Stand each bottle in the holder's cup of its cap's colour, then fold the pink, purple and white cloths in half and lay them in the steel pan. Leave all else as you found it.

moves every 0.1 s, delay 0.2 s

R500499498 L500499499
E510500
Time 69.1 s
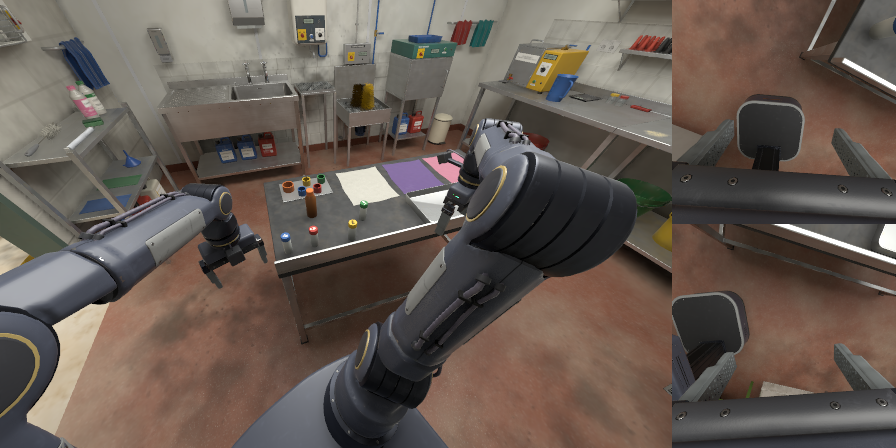C545 R580602356500600500578500562110e548531285 L442621328500600500578500562110e435539253 E462545

E535500
E568500
E597500
E612500
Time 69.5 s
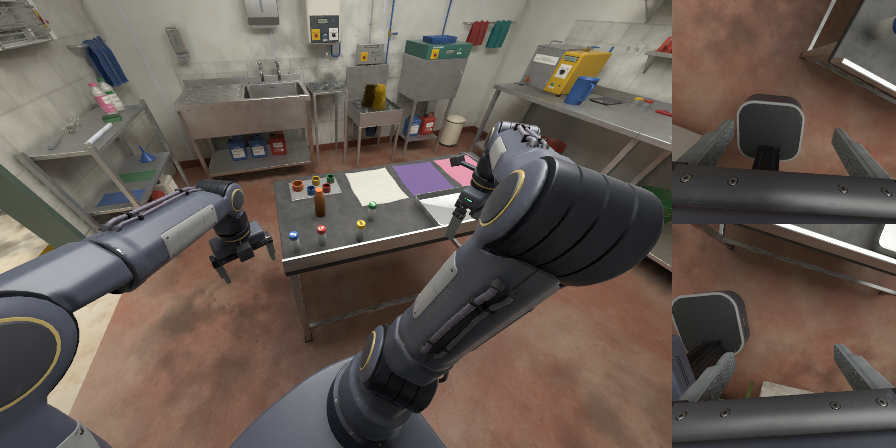C545 R590602349500600500583500556110e553531281 L450621333500600500583500556110e437539259 E466545

E609500
R499499499 E588500
E554500
hold
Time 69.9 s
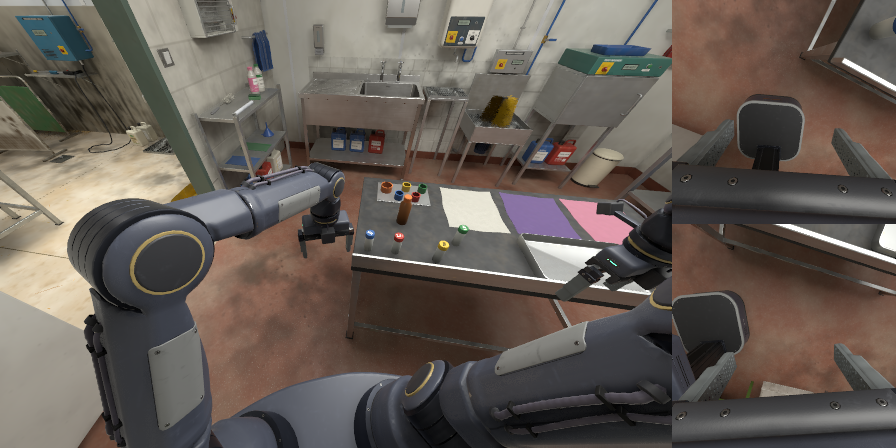C545 R635602298500600500599500514110e572531254 L502621345500600500599500514110e458539284 E492545

hold
hold
hold
hold
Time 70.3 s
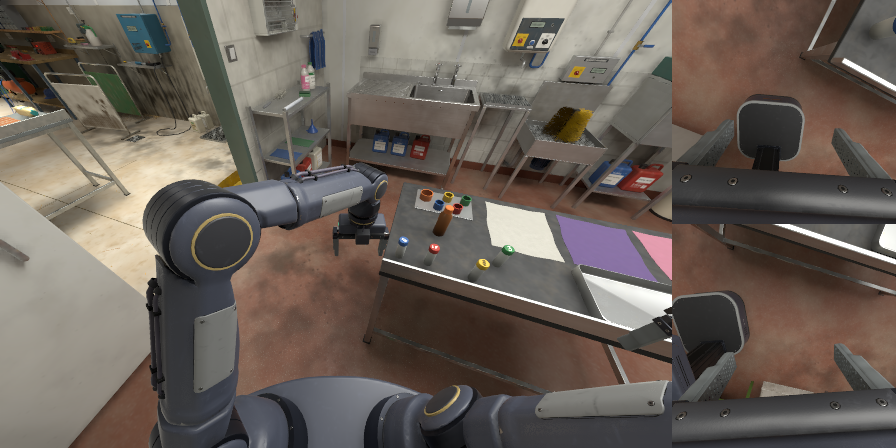C545 R643602280500600500600500500110e575531244 L518621344500600500600500500110e466539289 E500545

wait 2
B502495498
B504487495
B507478493
B510470490
L500500499 B513462487
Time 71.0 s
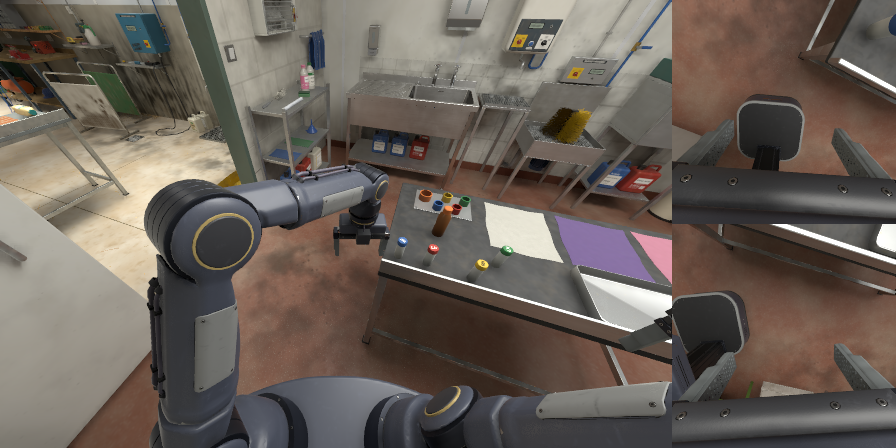C545 R644602280500600500600500500110e576531244 L518621344500600500600500500110e467539290 E500545

B515455484
B517449482
B518444481
B519441480
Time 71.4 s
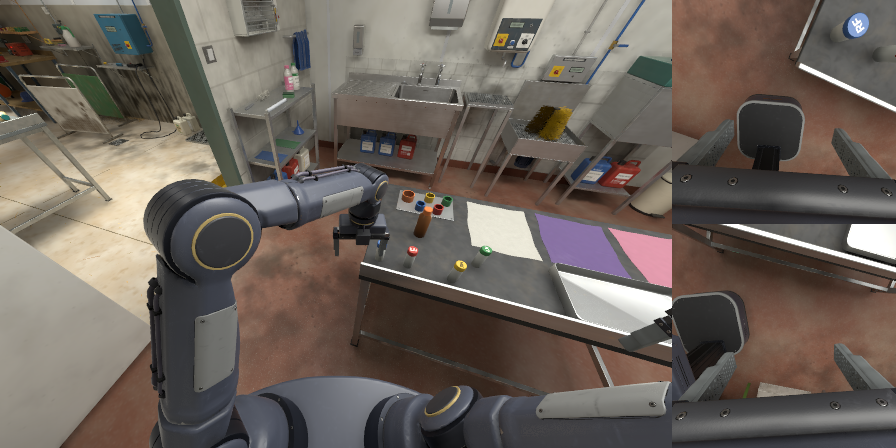C545 R644602280500600500600500500110e575531244 L518621344500600500600500500110e466539289 E500545

B520436478
B521435477
B521433477
B521434477
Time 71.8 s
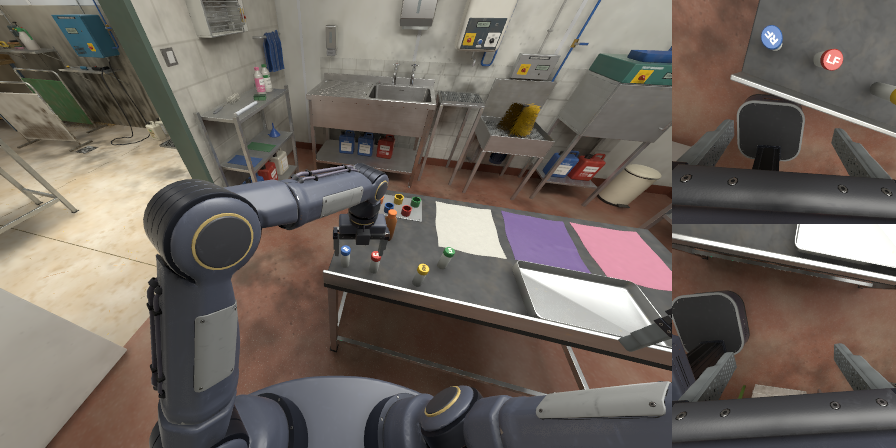C545 R644602280500600500600500500110e575531244 L518621344500600500600500500110e466539289 E500545

B521435477
B520438478
B519442480
B517447482
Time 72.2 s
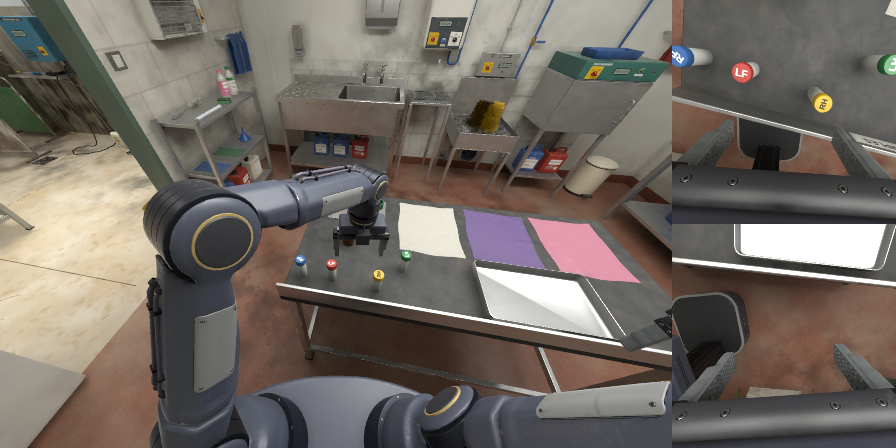C545 R643602280500600500600500500110e575531244 L518621344500600500600500500110e466539289 E500545

B516452483
L499499499 B514458485
B512465488
B508474491
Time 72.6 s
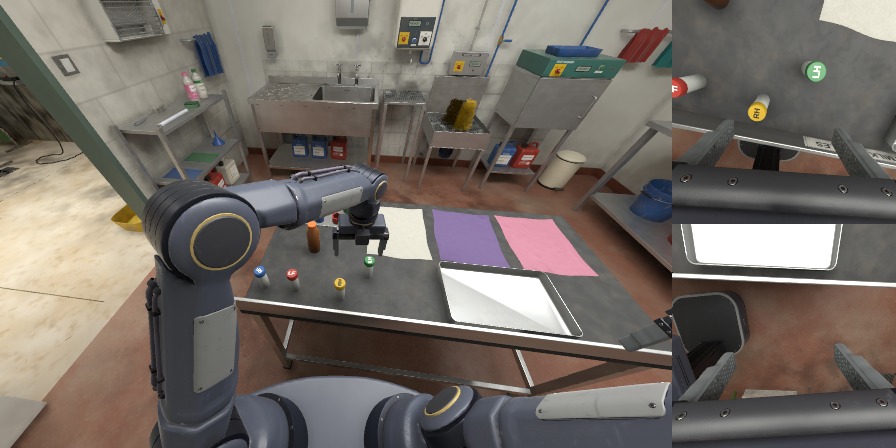C545 R643602280500600500600500500110e574530244 L517621344500600500600500500110e465539289 E500545

B506482494
B503490496
hold
hold
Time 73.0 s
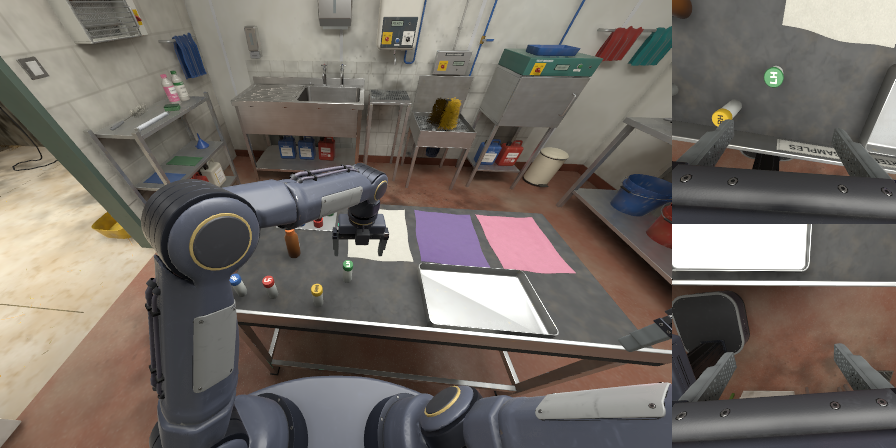C545 R643602280500600500600500500110e574530244 L517621344500600500600500500110e465539289 E500545

B501499500
B501497499
B502496499
B502496499
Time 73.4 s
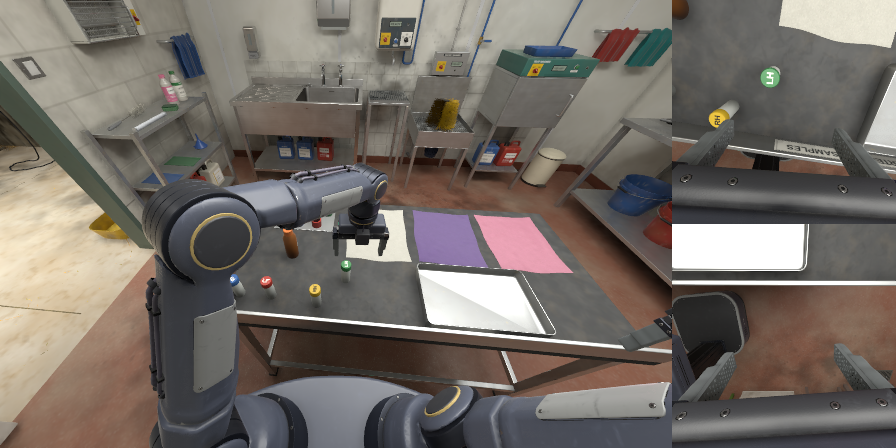C545 R643602280500600500600500500110e575530244 L518621344500600500600500500110e466539290 E500545

B502495498
B502494498
B502493498
B502493498
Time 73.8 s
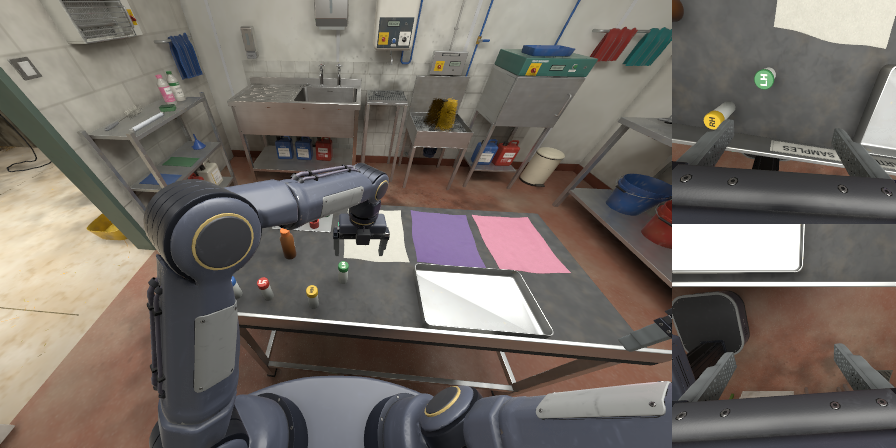C545 R643602280500600500600500500110e575531244 L518621344500600500600500500110e466539289 E500545

B502492497
B503492497
B503491497
B503490497
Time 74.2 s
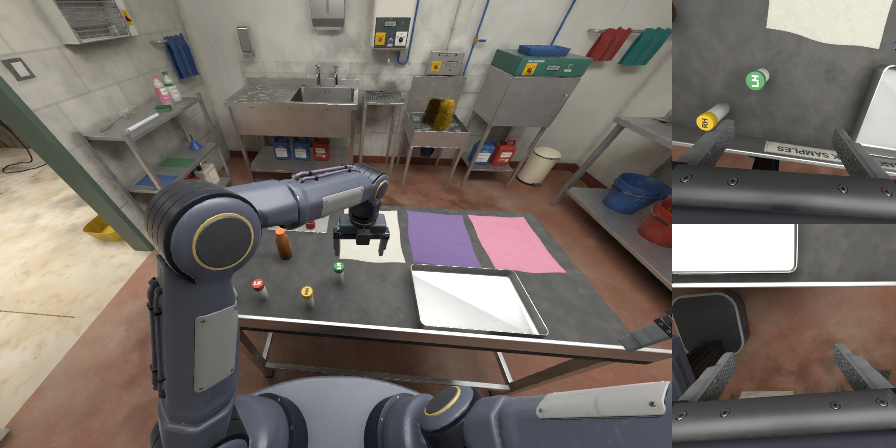C545 R643602280500600500600500500110e575531244 L518621344500600500600500500110e466539289 E500545

B503490496
B504490496
B504490497
B503490497
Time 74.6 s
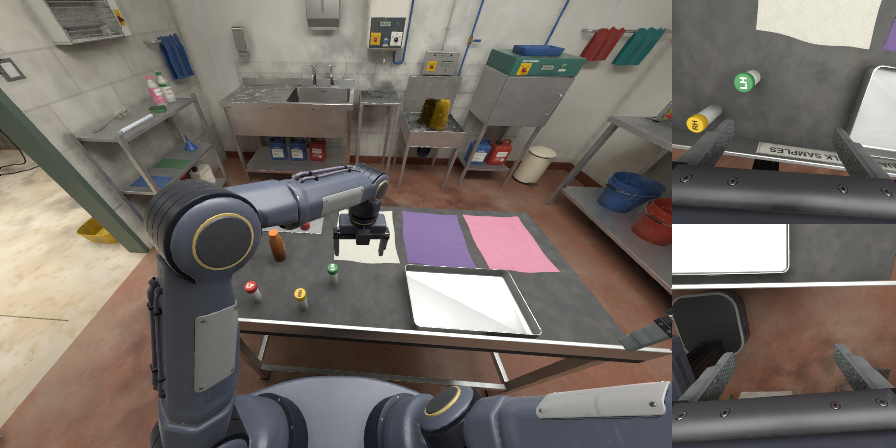C545 R643602280500600500600500500110e575531244 L518621344500600500600500500110e466539289 E500545

B503490496
B503490496
B504490497
B504490497
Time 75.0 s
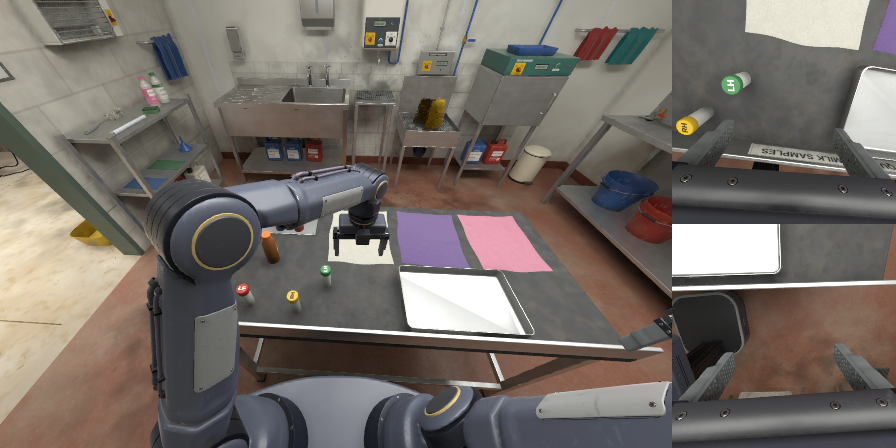C545 R643602280500600500600500500110e575531244 L518621344500600500600500500110e466539289 E500545

B503490496
B503491496
B503491497
B503492498
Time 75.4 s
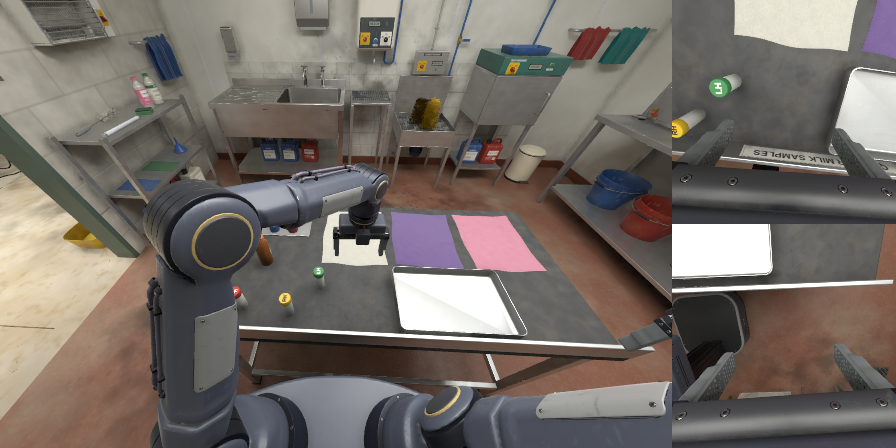C545 R643602280500600500600500500110e575531244 L518621344500600500600500500110e466539289 E500545

B503492498
B502493497
B502494497
B502494498
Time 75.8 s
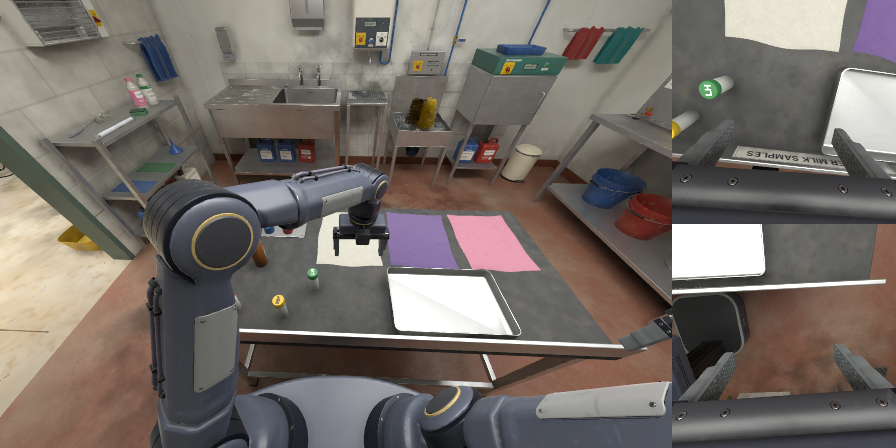C545 R643602280500600500600500500110e575531244 L518621344500600500600500500110e466539289 E500545

B502495499
B501496499
B501497499
B501498499
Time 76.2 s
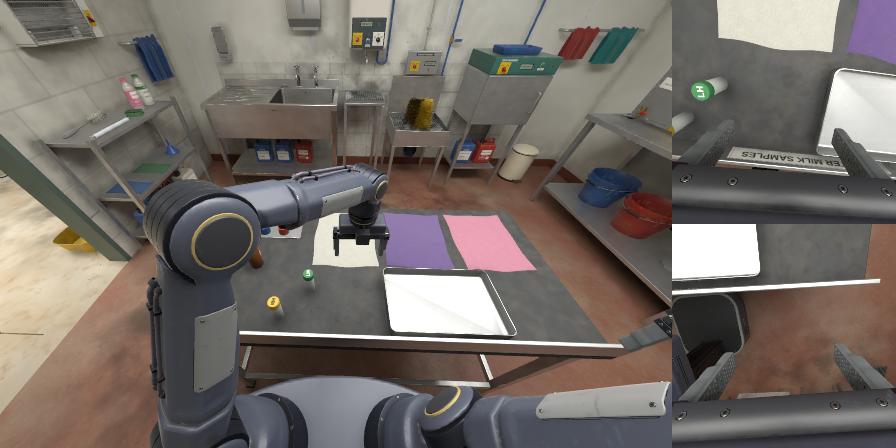C545 R643602280500600500600500500110e575530244 L518621344500600500600500500110e466539289 E500545

B501498499
hold
hold
hold
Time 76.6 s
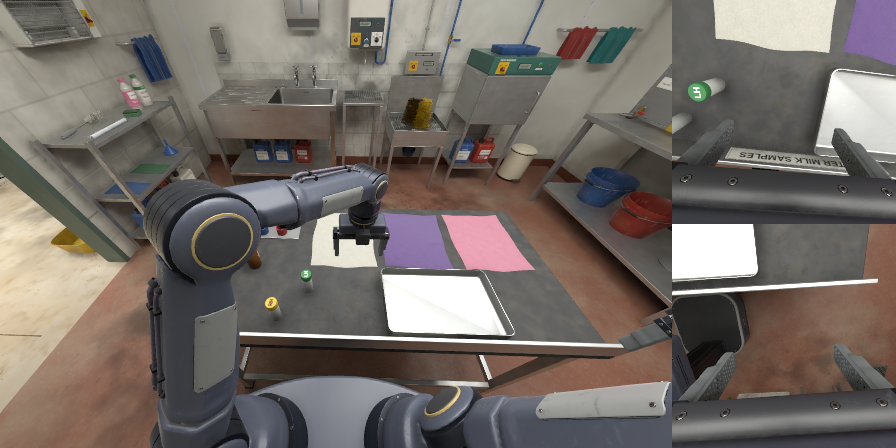C545 R643602280500600500600500500110e575530244 L518621344500600500600500500110e466539289 E500545

hold
hold
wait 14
L495501498501498500462
L490502496502496501500
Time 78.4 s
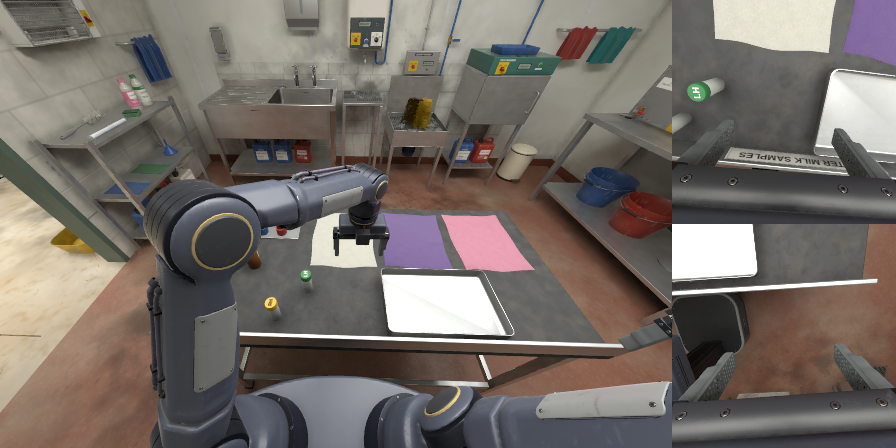C545 R643602280500600500600500500110e575531244 L518621344500600500600500500110e466539289 E500545

L482504492505493502500
L475507489507490503500
L469509488508487504500
L466510487508486504500
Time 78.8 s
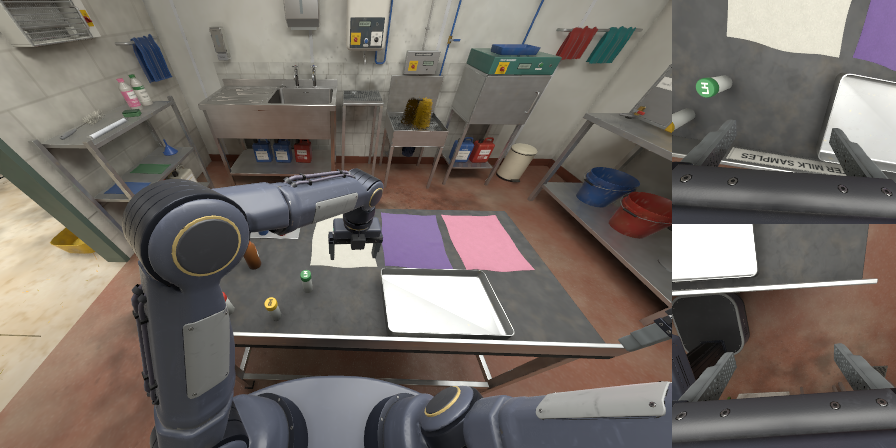C545 R643602280500600500600500500110e575531244 L512623342497600505600502508098e464537286 E500545

L465511486509486505500
L464511485509485505500
L465510486509485505500
L465510486509486504500
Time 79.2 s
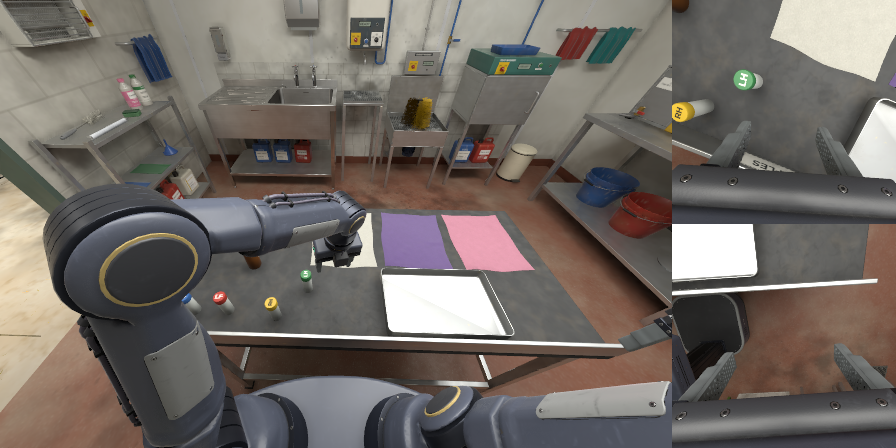C545 R643602280500600500600500500110e575531244 L498627337489598516595506530072e459533277 E500545

L464510485509486504500
L463510485509485505500
L464510486509485505500
L465510486509485505500
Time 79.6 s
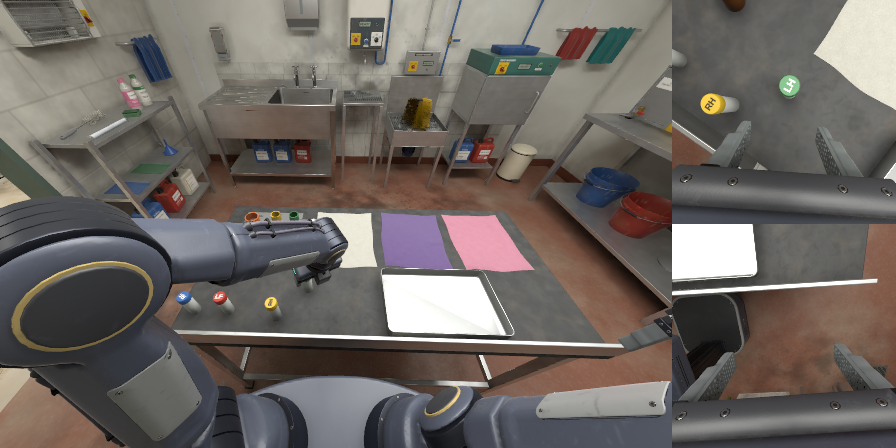C545 R644602280500600500600500500110e575531244 L483632331478594525586506550072e455530269 E500545

L465510485509485504500
L464510485509486504500
L467509486508487504500
L472507488507488504500
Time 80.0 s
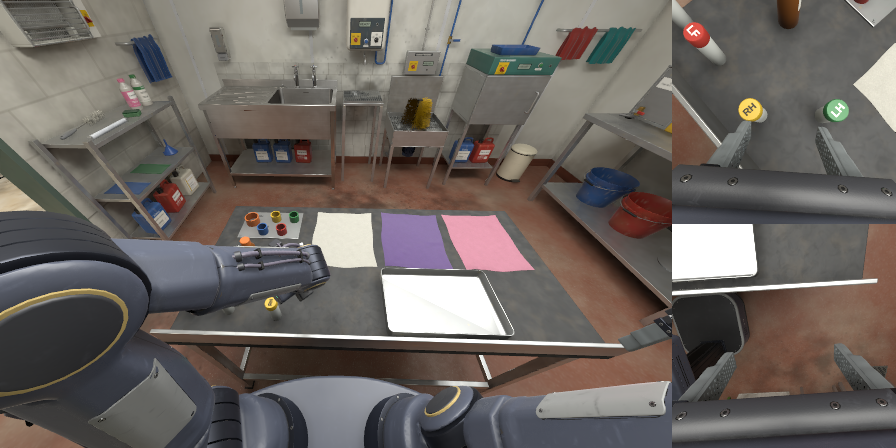C545 R644602280500600500600500500110e575531244 L468637325466588532572504569072e455529264 E500545

L479505491505491503500
L487503494503495502500
L493502497
hold
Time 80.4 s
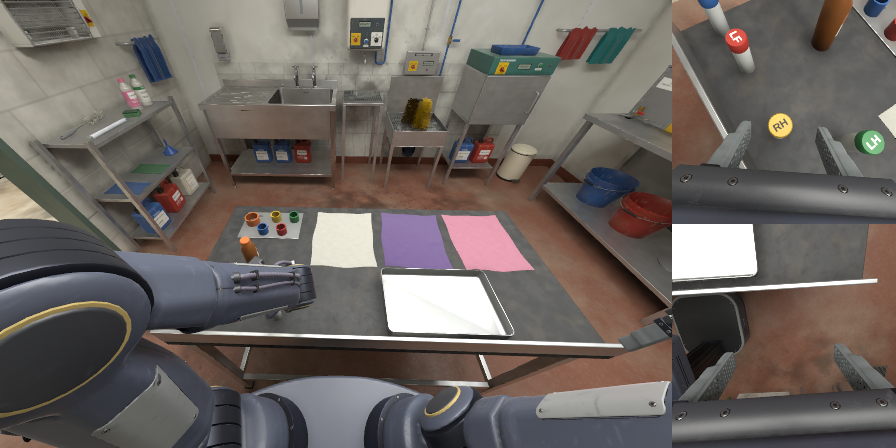C545 R644602280500600500600500500110e575531244 L457640320456584533561500579072e456528261 E500545

L499499499500499500500
hold
hold
hold
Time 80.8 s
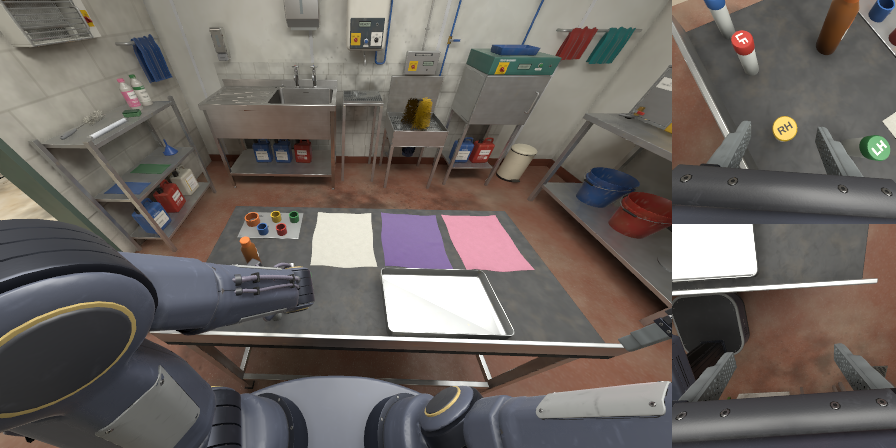C545 R644602280500600500600500500110e575531244 L456640320455583533560500580072e457528261 E500545

hold
hold
hold
L498500499
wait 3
L499505501
L497512502
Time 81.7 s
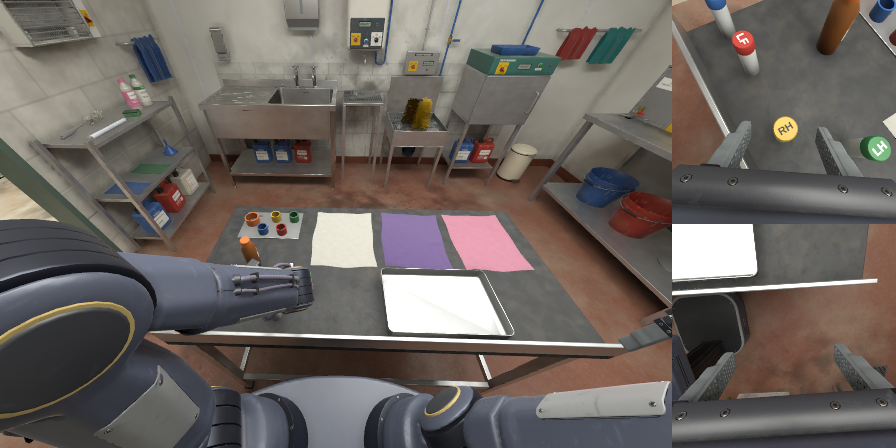C545 R644602280500600500600500500110e575531244 L456640320455583533559500580072e457528261 E500545

L495521504
L493528506500500500481
L492527507
L492522506
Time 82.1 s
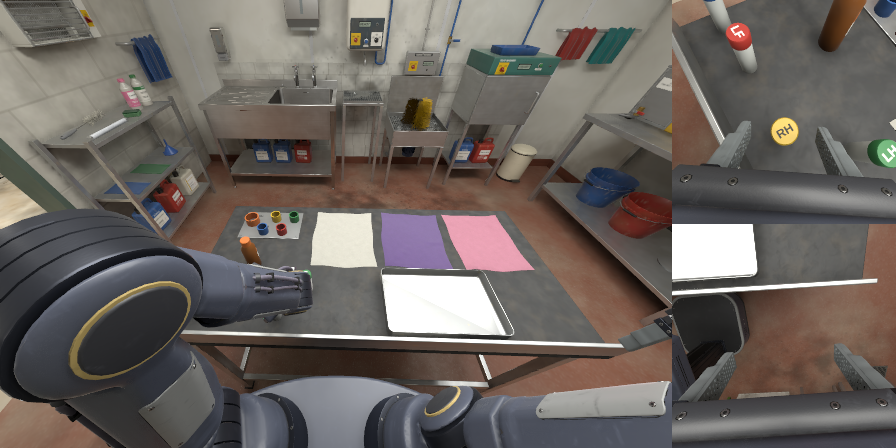C545 R644602280500600500600500500110e575531244 L455647321455583533559500580072e463530265 E500545

L493515504
L494510503
hold
L499501500
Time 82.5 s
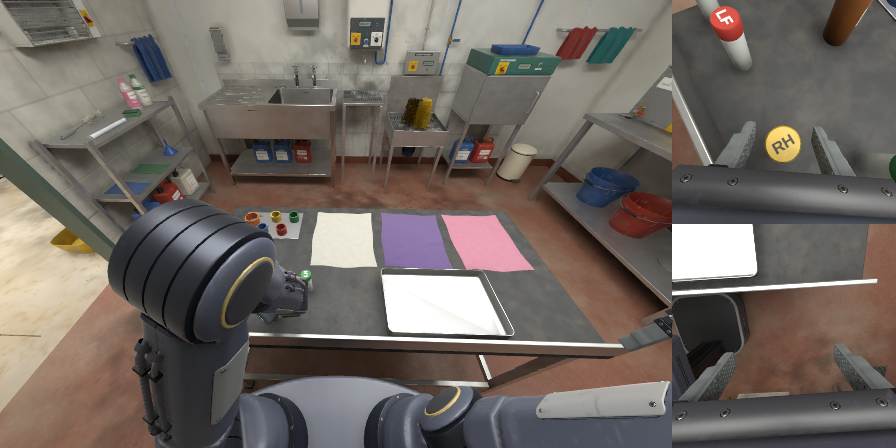C545 R643602280500600500600500500110e575531244 L452656324455583533559500581056e475534273 E500545

hold
L499500499501500500478
hold
hold
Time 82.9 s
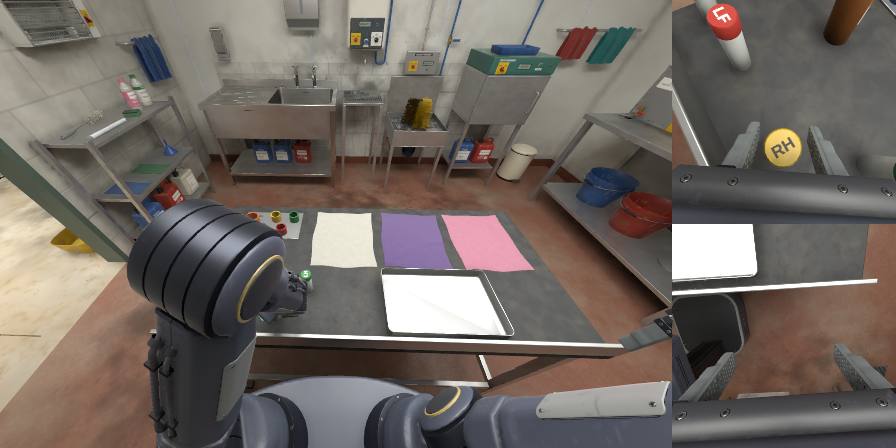C545 R644602280500600500600500500110e575531244 L452656324455583533559500580047e476535275 E500545

hold
L499496501500501500500
L498491503500502500495
L497483510500504500500
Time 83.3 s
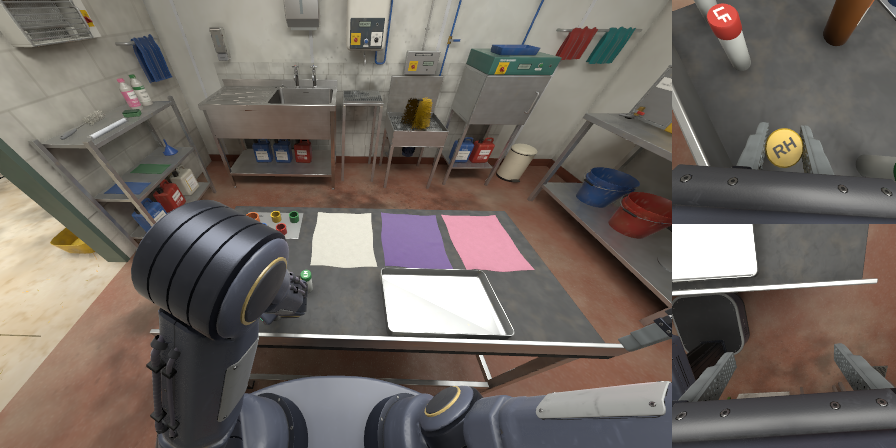C545 R643602280500600500600500500110e575531244 L451656324455583534560500580034e477536275 E500545

L496473519500507500500
L494471531500509500500
L492478542500510500500
L491486550500511500500
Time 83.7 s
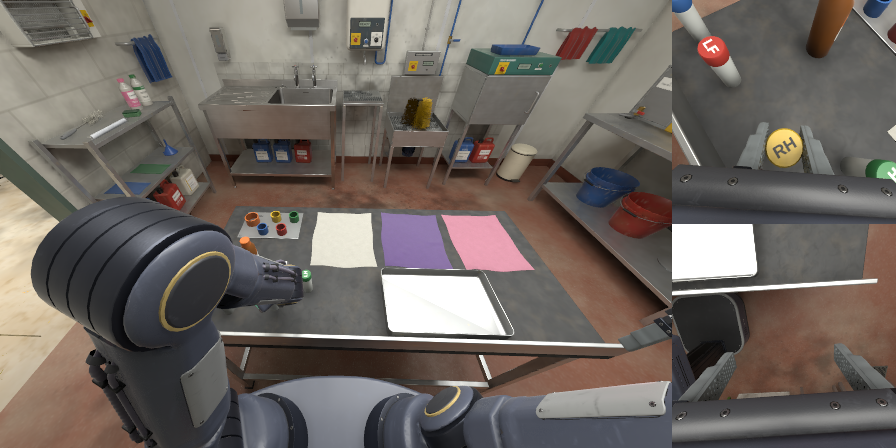C545 R643602280500600500600500500110e575531244 L451647331458583537566500575034e466532271 E500545

L491493554500512500500
L491497555501512500500
L491498553501512500500
L491498552500512500500
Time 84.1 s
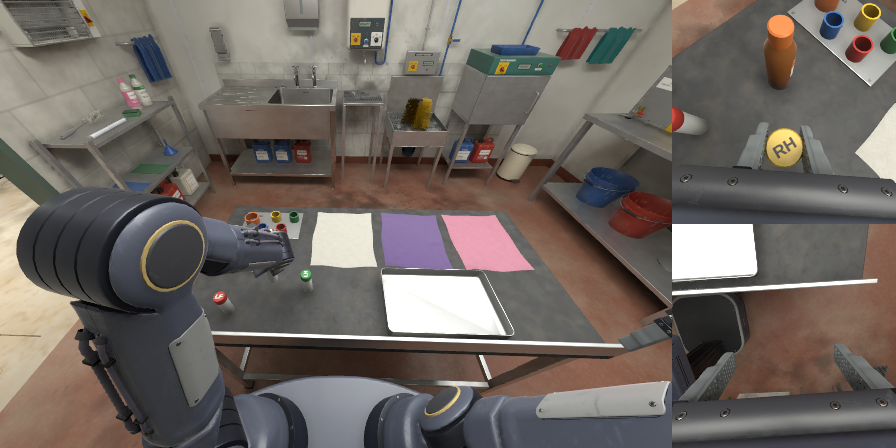C545 R644602280500600500600500500110e575531244 L447642353465583543577500563034e458533277 E500545

L491498553500511500500
L492498553501511499500
L492497553501512499500
L491497554501512500500
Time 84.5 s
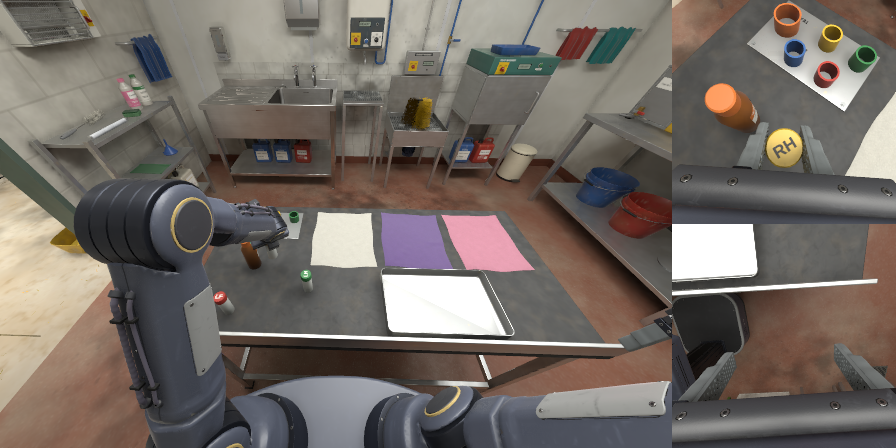C545 R644602280500600500600500500110e575531244 L443642376472583548587501550034e453538290 E500545

L491498554501512500500
L492498553500512500500
L492498553500512500500
L493498552501511500500
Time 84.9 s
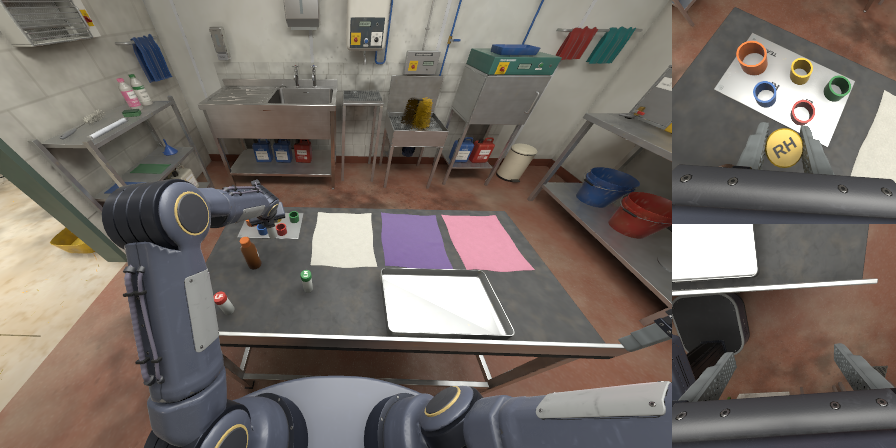C545 R644602280500600500600500500110e575531244 L439641400481583552594500534034e443547302 E500545

L493498553501511500500
L493501550500511499500
L493505546500510499500
L495506536501508500500
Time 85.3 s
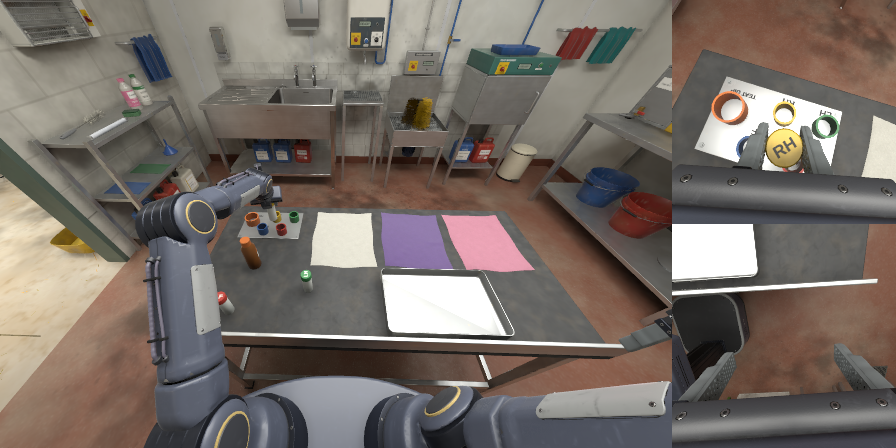C545 R644602280500600500600500500110e575531244 L435640423490583555598501518034e434563315 E500545

L497506523501506500500
L499503512
L500502504
hold
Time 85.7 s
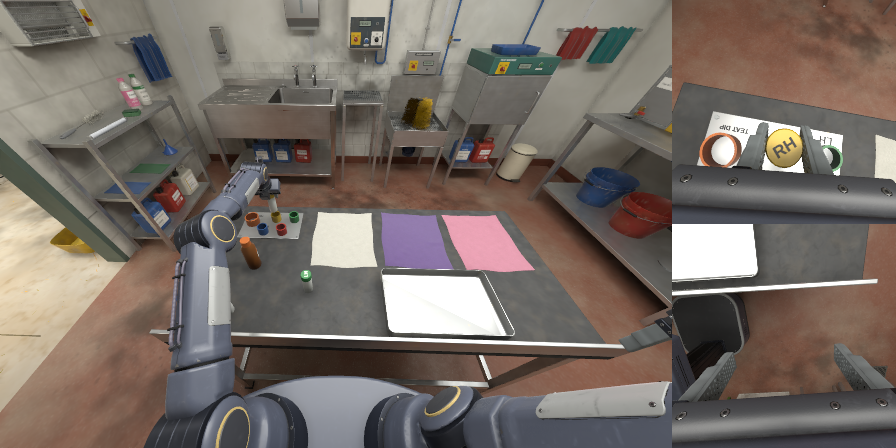C545 R644602279500600500600500500110e575530244 L433643437496583556600500507034e434583326 E500545

hold
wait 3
L500499498
hold
hold
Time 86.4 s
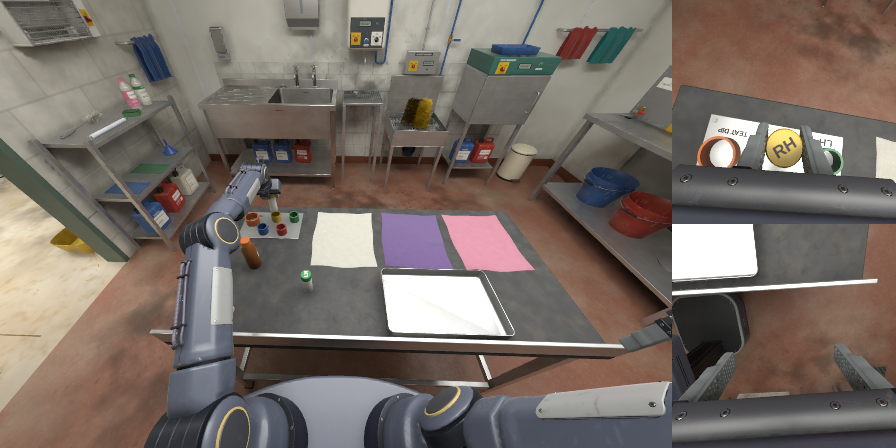C545 R644602279500600500600500500110e575531244 L433643438496583556600500507034e435586327 E500545

hold
L501503496
L502508493
L501511494
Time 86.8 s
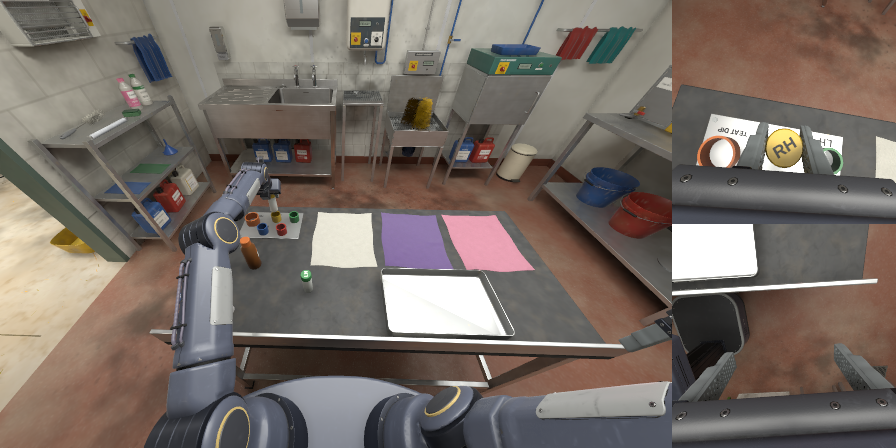C545 R644602279500600500600500500110e575531244 L434643437496583556600500507034e435585327 E500545

L500512497
L500515498
L500517499
L500516499
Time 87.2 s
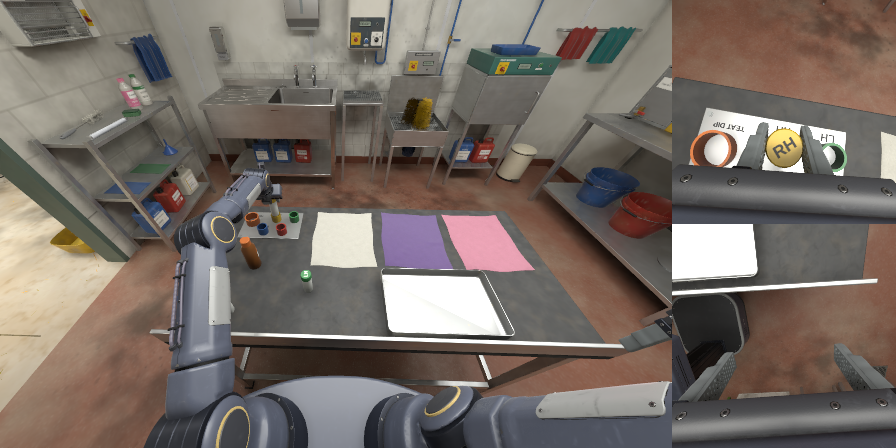C545 R644602279500600500600500500110e575531244 L434648436496583556600500507034e433584326 E500545

L500513499500500500523
L500508498
hold
hold
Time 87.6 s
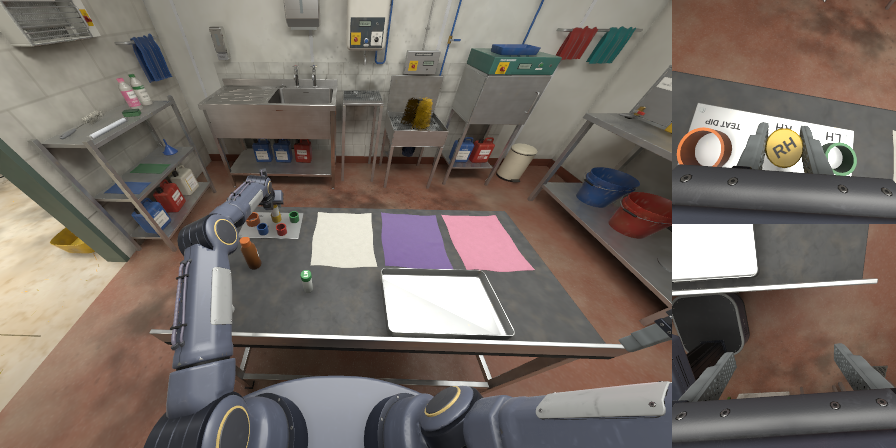C545 R644602279500600500600500500110e575531244 L434655436496583556600500507034e433587327 E500545

hold
hold
L499498499
L499494497
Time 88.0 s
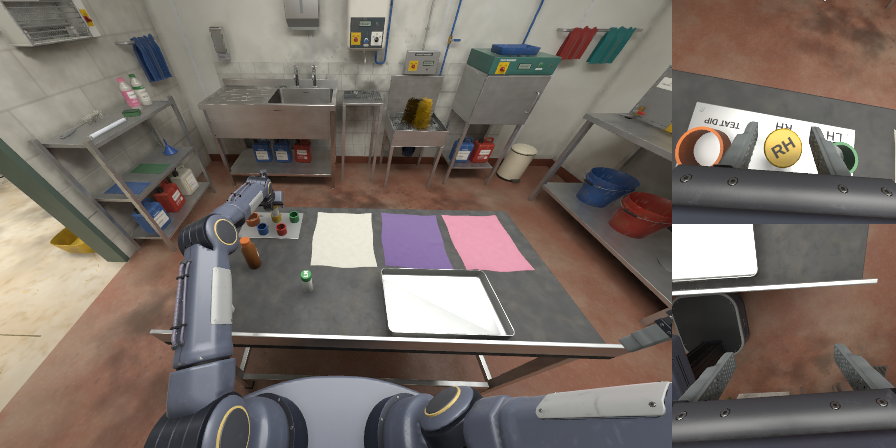C545 R644602279500600500600500500110e575530244 L434655436496583556600500507057e433587327 E500545

L500488495
L500477489
L499467482500501500528
L497465472500504500500e482461476
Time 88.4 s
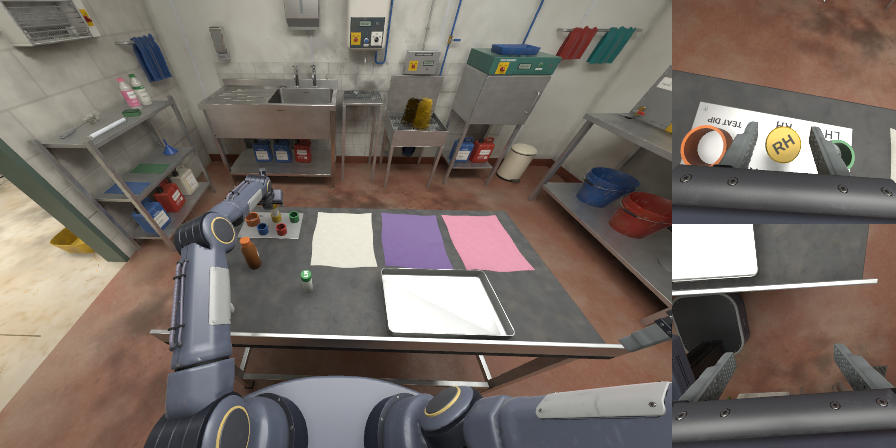C545 R644602279500600500600500500110e575530244 L434652434496583556600500507057e433585326 E500545

L495472462500508500500
L492481455499511500500
L490488450499513500500
L490492449499514500500
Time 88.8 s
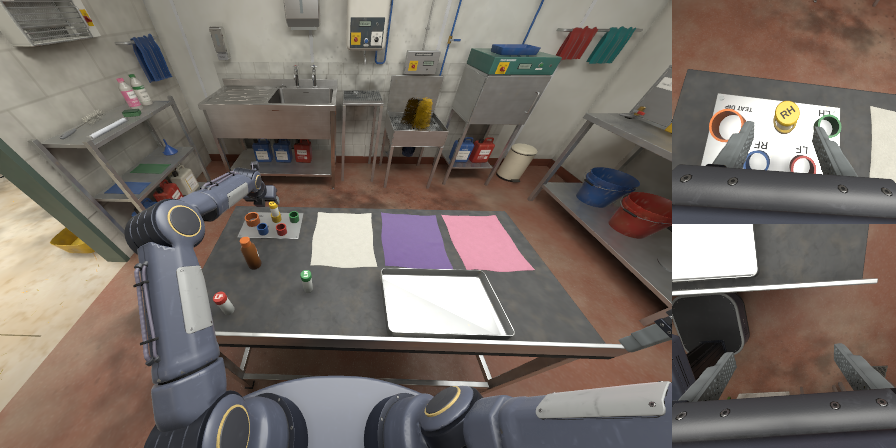C545 R644602279500600500600500500110e575530244 L433639421500583556600500499072e426568316 E500545

L490493449499515500500
L490493450498515500500
L490493450498514500500
L490493449499515500500
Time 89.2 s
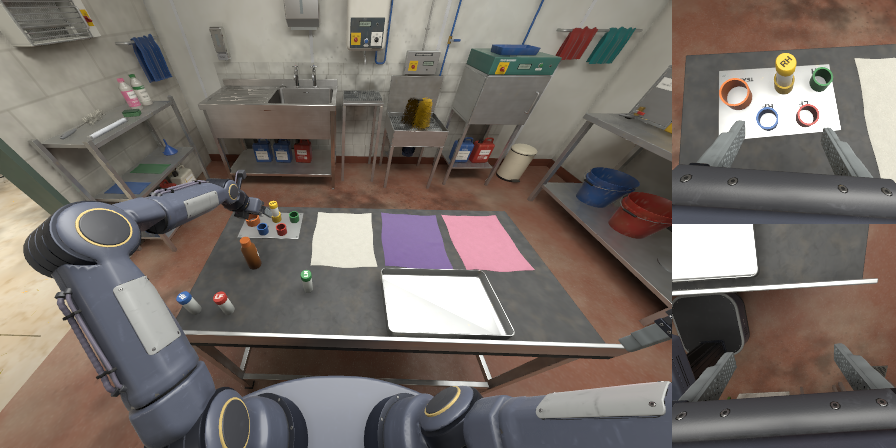C545 R644602280500600500600500500110e575531244 L429635400511583554598501478085e413556299 E500545

L490493450499514500500
L490493453499513500500
L492494459499512500500
L495496471499509500500
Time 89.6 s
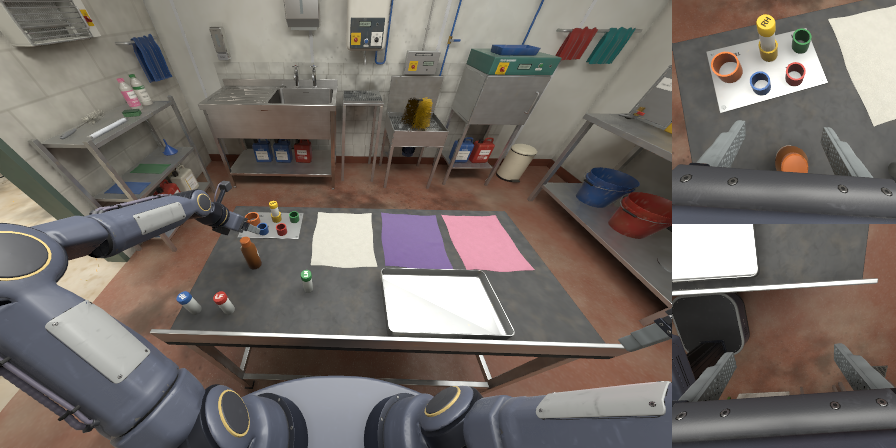C545 R644602280500600500600500500110e575531244 L425632378522584549591501459085e405550281 E500545

L497498482499505499500
L498499492
L499499497500501500500
hold
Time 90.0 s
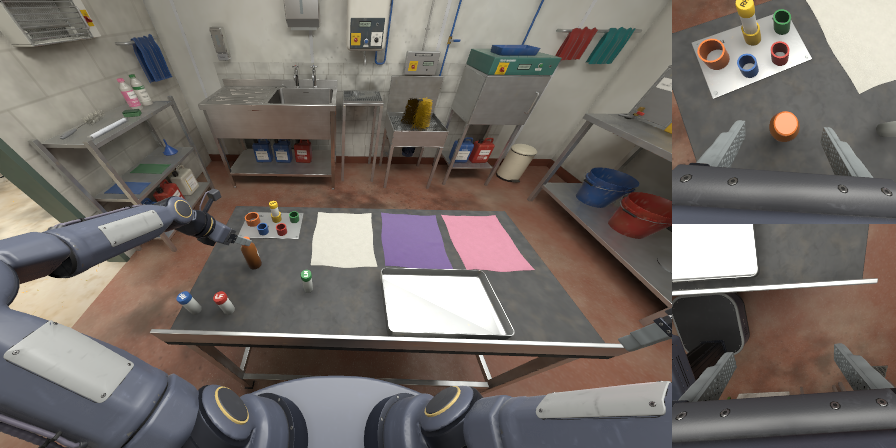C545 R644602280500600500600500500110e575531244 L423631368527585546586500449085e402547271 E500545

hold
L501506501
L502515503
L505527506
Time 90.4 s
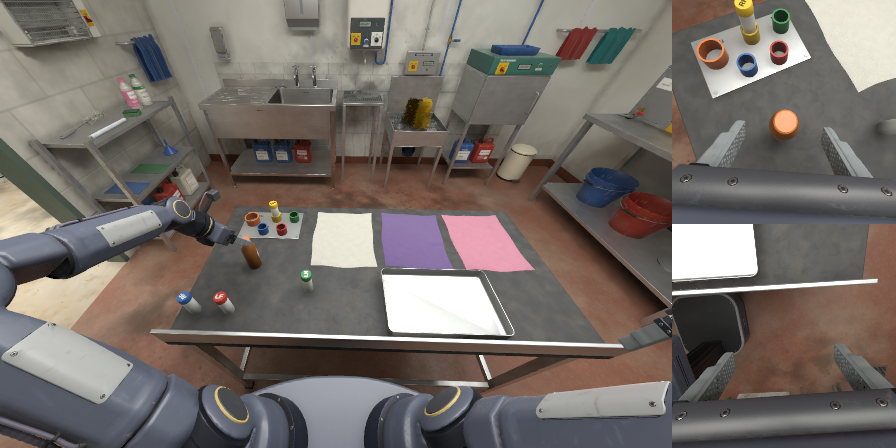C545 R644602280500600500600500500110e575531244 L423631368527585546586500448085e402547270 E500545

L507536508500500500481
L507535509
L506528508
L505519507
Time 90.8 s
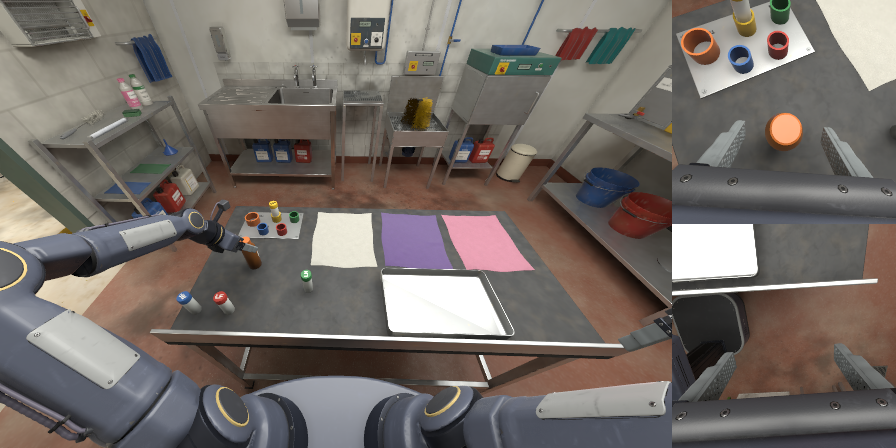C545 R644602280500600500600500500110e575531244 L425644371527585545586500448085e400552277 E500545

L503512505e496510510
L502506502
L500502500
hold
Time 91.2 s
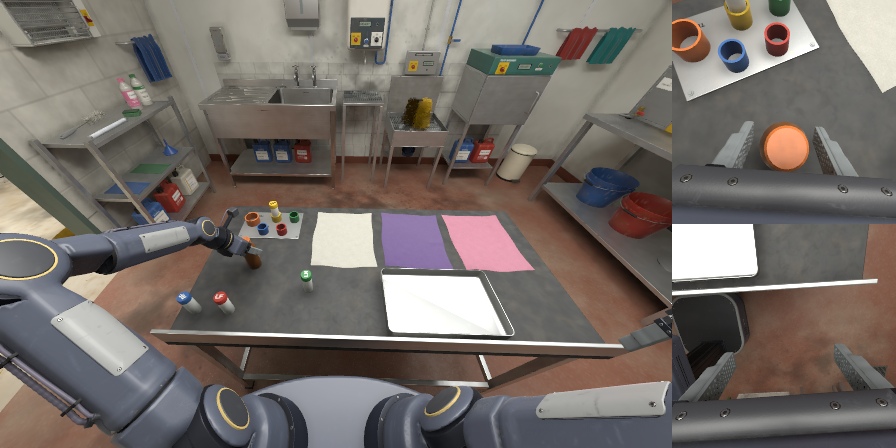C545 R644602280500600500600500500110e575531244 L427652374527585545586500448066e398557284 E500545

L500499499500500500478
hold
hold
hold
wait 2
